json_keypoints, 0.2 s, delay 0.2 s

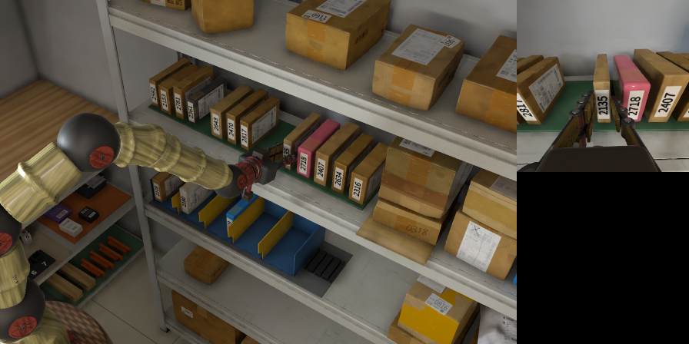R 821 -142 445, 94 1 -34, 1 -100 0, 27. Base. Camera -233 -797 1483, 61 43 -67, 58 -81 0
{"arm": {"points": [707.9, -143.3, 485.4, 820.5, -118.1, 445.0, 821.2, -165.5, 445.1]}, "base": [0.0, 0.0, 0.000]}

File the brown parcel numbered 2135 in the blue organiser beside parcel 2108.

{"arm": {"points": [697.1, -143.7, 487.6, 809.9, -132.1, 447.2, 810.2, -152.1, 447.2]}, "base": [-0.1, 0.0, 0.000]}
